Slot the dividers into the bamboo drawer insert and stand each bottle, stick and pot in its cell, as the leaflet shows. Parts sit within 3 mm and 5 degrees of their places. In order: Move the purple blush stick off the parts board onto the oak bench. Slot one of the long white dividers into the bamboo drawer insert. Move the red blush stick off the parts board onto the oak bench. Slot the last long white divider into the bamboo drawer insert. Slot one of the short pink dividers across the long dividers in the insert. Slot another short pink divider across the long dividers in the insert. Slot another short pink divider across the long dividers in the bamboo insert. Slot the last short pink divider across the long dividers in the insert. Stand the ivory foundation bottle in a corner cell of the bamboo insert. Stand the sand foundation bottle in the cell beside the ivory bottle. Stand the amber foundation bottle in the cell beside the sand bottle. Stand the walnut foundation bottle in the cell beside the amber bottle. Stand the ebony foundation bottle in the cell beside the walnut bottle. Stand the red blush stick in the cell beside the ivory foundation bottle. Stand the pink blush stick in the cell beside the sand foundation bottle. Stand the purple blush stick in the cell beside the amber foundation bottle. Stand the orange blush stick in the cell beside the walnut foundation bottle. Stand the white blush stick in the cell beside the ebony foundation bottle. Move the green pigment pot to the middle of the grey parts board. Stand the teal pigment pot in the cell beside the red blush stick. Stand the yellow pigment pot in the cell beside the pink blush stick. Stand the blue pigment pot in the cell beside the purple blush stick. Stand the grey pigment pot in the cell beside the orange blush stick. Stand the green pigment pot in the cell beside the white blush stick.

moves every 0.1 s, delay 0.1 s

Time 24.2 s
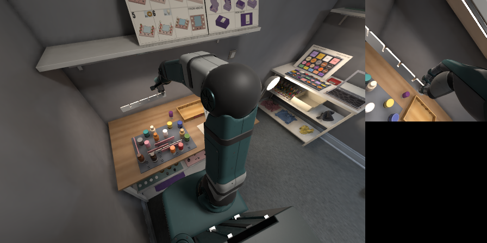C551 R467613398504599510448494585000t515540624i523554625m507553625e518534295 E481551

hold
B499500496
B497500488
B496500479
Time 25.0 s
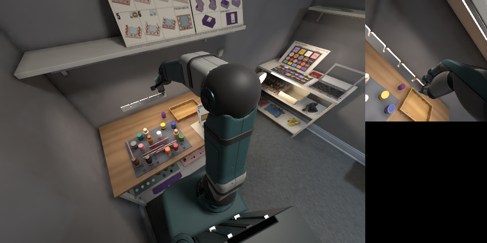C551 R467614399504599510448494585000t515539624i523554625m507552625e518534295 E481551

B488501441
R501500500 B486501436
B485501432
B484501428
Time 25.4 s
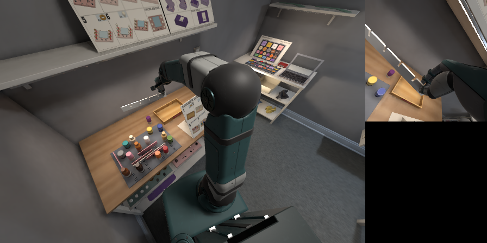C551 R467614399505599510448494585000t515540624i523554625m507552625e517534295 E481551

B484501424
B483501421
B483501419
B483501419
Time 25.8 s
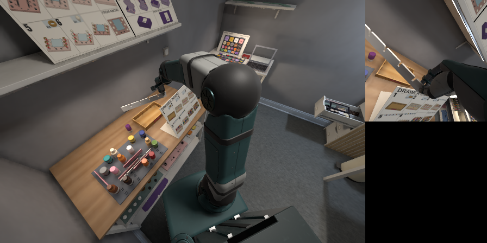C551 R467614399505599510448494585000t515539624i523554625m507552625e517534295 E481551

B482502418
B482502418
B483501422
B484501425
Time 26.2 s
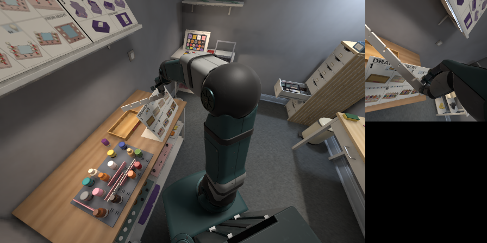C551 R467613399504599510448494585000t515539624i523554625m507552625e517534295 E481551

B484501427
B485501431
B487501437
Rt500516494 B488501442
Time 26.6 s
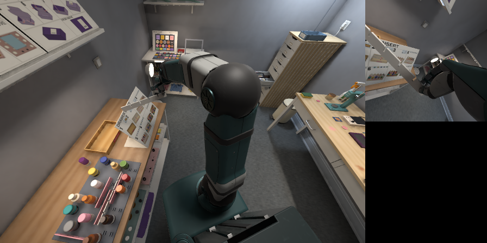C551 R467613399504599510448494585000t515539624i523554625m507552625e517534295 E481551

B489501449
B490501456
R499499499 B492501464
B494501472
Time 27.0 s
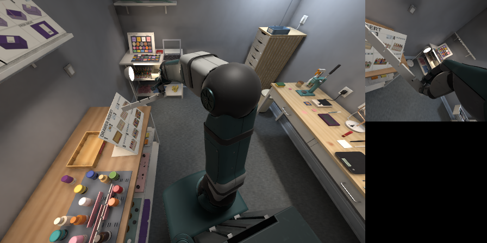C551 R467613399504599510448494585000t515539624i523554625m507552625e518534295 E481551

B496501480
B497501488
R499500500 B500501495
B506501500
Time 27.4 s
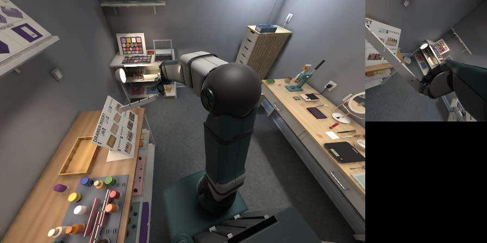C551 R467613399504599510448494585000t515539624i523554625m507552625e518534295 E481551

B515501500
B524501499
B533500497
B541500496
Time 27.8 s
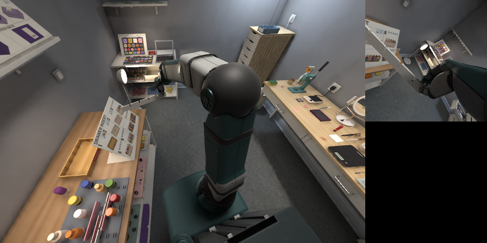C550 R466613399504599510448493585000t515539624i523554625m507552625e519534294 E481551

B548500497
B555500498
B560500498
B564500498
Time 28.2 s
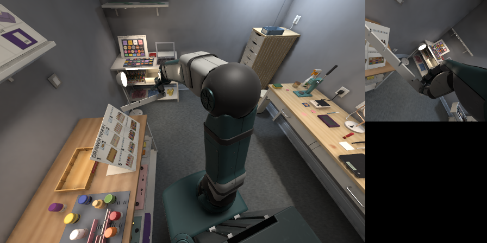C550 R466613399504599510448494585000t515539624i523554625m507552625e519534292 E481551

B567500499
B568500499
B569500499
B568499499
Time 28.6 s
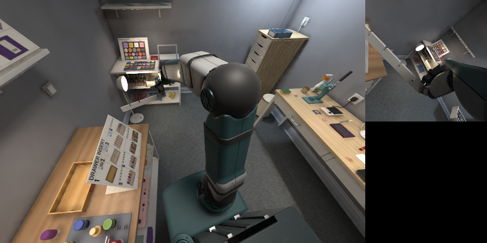C551 R467613399504599510448494585000t515539624i523554625m507552625e520534291 E481551

Rt499515495i499494498m498489494 B566499499
B562499501
B558500502
B552500502
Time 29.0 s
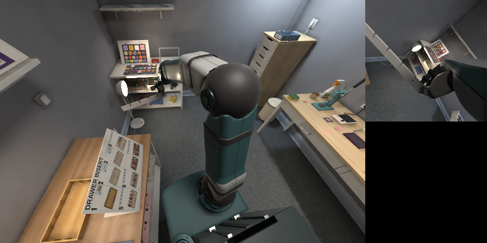C551 R467614399504599510448494585000t515539624i523555625m505551625e519534292 E481551

Rt500516494i499493497m501491495 B546500501
B539500500
B530500501
B521500500
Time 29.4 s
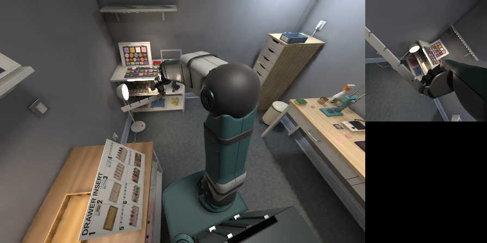C551 R467614398504599510448494585000t515539625i524554625m507552625e519534293 E481551

Ri499494498m498490494 B512500500
B504500502
B500500508
B501500516
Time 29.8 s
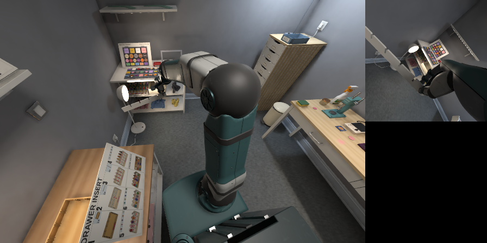C551 R467614399504599510448494585000t515539625i524554625m506551624e518534295 E481551

B502500525
R499501500500499500500 B503500532
R499500499 B504500540
B505500547
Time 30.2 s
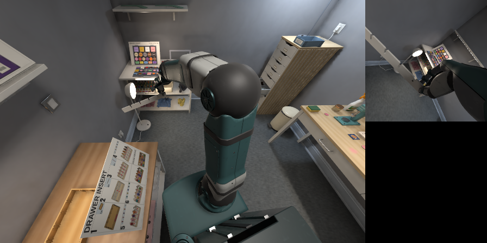C551 R466614398505599510447494585000t515539625i524554625m505551624e519534295 E481551

R499500500 B505500553
B506500559
Rm500491496 B506500565
B507500570
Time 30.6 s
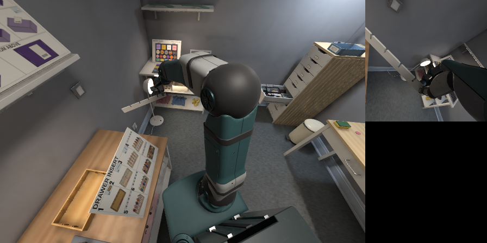C551 R466614398505599510447494585000t515539625i524554625m505551624e519534295 E481551

R499500499 B507500574
B508500578
B508500580
R499499500 B508500582
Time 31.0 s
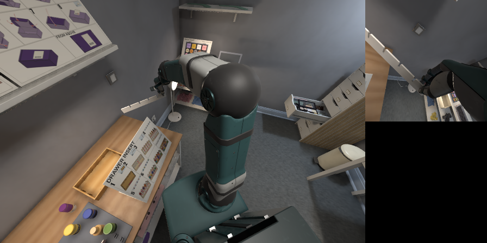C551 R466614398505599510447494585000t515539625i524554625m507552625e519534295 E481551

B508500582
B508500582
B508500582
B508500581
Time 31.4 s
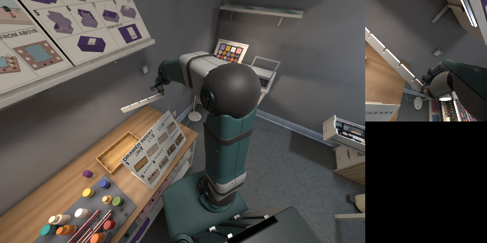C551 R466613398505599510447494585000t515539625i525554625m507552625e519534295 E481551

B507500578
B507500573
B507500568
B507500564
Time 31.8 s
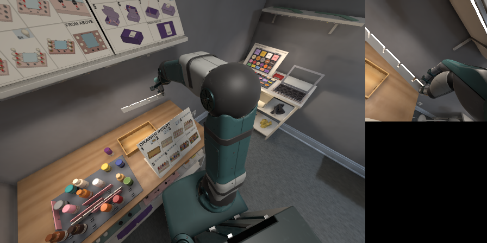C550 R466613398505599510447494585000t515539625i524554625m507552625e519534295 E481551

R500500500 B506500559
B505500551
B504500543
B504500536
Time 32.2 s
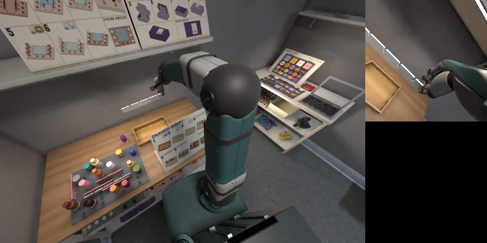C551 R466613398505599510447494585000t515539625i524554625m507552625e519534295 E481551

R500500500 B503500529
B502500520
B501500512
R501499500
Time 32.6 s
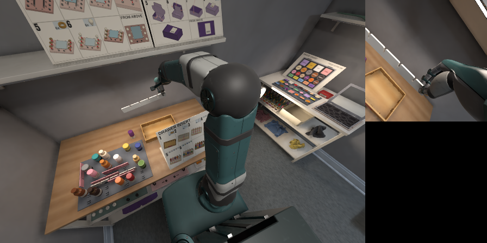C551 R466613398505599510447494585000t515539625i524554625m507552625e519534295 E481551

hold
R500500500
hold
hold
R499510494498500501500
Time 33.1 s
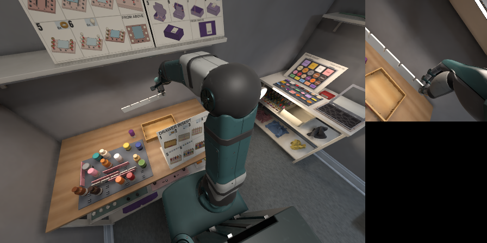C551 R467613399505599510447494585000t515539625i524554625m507552625e518534295 E481551

R498520488497501501500
R497522487496501501500
R497519489497501501500
R498512493
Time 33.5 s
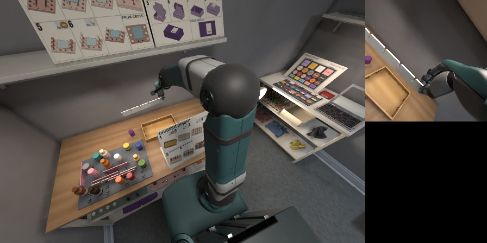C551 R466620395504600507448496586000t515539625i524554625m507552625e518534295 E481551

R498504497499500500500
hold
hold
R500499499
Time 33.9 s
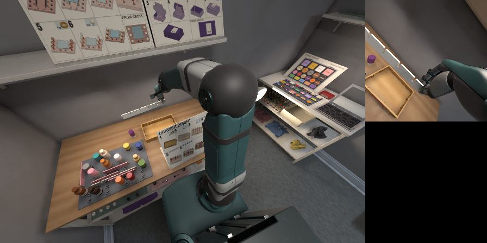C551 R465623393504600505449498586000t515539625i525554625m507552625e517534296 E481551

hold
B497500499
B487500493
Rt500516494i498493497m499490494 B473500484
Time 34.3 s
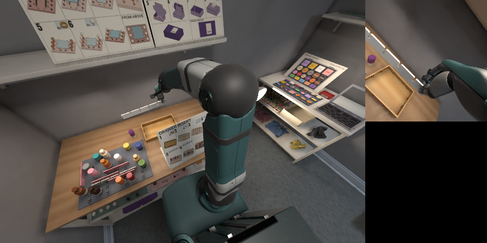C551 R466623393504600505449498586000t515539625i525554625m507552625e518534295 E481551

R501498497 B459501475
B449502468
R501499499 B443502466
B441502466
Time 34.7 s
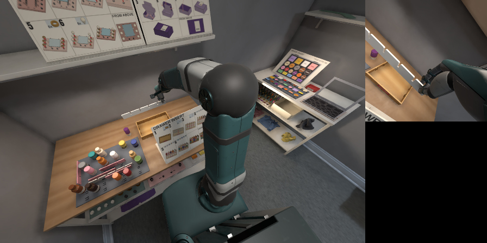C551 R466623393504600505449498586000t515539625i524554625m507551625e517534295 E481551

B441502467
B445502469
B453501474
B465501480
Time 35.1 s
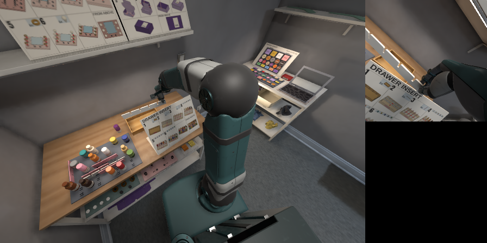C550 R466623393504600505449498586000t515539625i524554625m507551625e517534296 E481551

R498501502 B479501487
R498501502 B493501494
B508500494
B523500483
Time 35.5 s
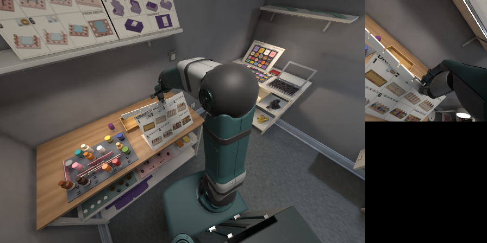C550 R465623393504600505449497586000t515539625i524554625m507551625e517534296 E481551

B536500470
R500502504 B547499460
B555498451
B559497448
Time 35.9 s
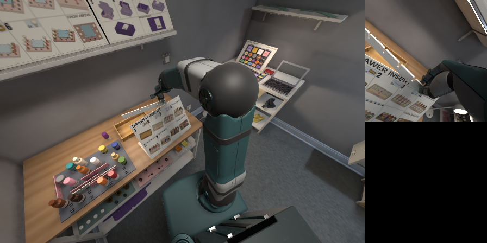C550 R466623393504600505449498586000t515539625i524554625m507551625e518534296 E481551

B559497449
B556498453
B548498460
B537499468
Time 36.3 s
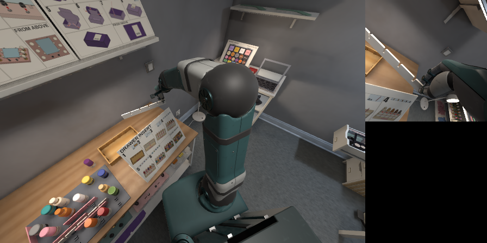C551 R466623393504600505449498586000t515539625i524554625m507551625e518534295 E481551

B524499479
hold
R500498496
hold
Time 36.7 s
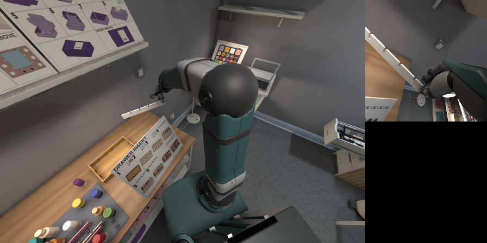C551 R466623393504600505449498586000t515539625i524554625m507551625e518534295 E481551

hold
R499502502
R499501501t501517494
hold
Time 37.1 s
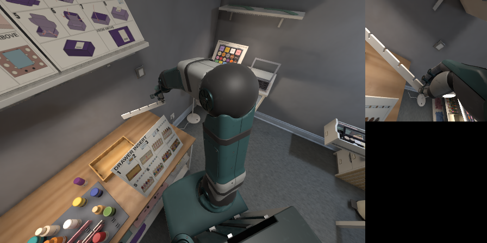C551 R466623392504600505449498586000t515539625i524554625m507551625e518534295 E481551

hold
hold
R500500500 E502500
E515502
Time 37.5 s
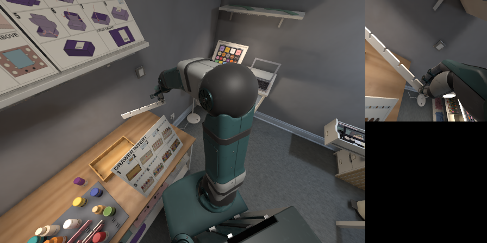C551 R465623393504600505449498586000t516539625i524554625m507551625e517534295 E481551

E541504
E573507
E604510
E629513
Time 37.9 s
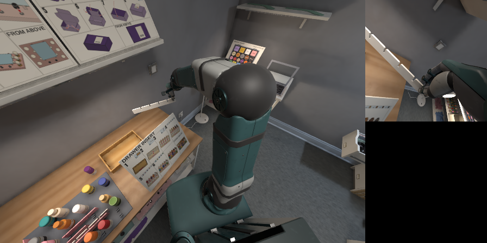C551 R489623396505600504461498592000t516539625i524554625m507551625e526534292 E489551

E645514
E650515
E643514
E625513
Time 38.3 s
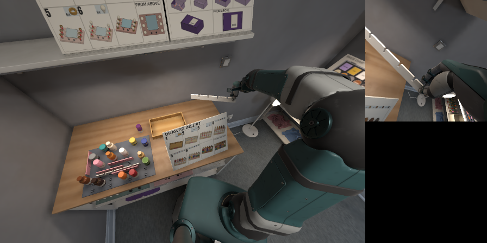C555 R582622374506600501519498598000t516539625i524554625m507551625e555533267 E523555

E599510
E565506
hold
hold
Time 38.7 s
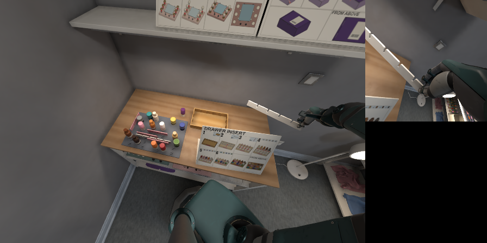C557 R637621320506600498562498579000t516539625i524554625m507551625e565532237 E550557

hold
hold
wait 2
R499501501
R494506508500498500500
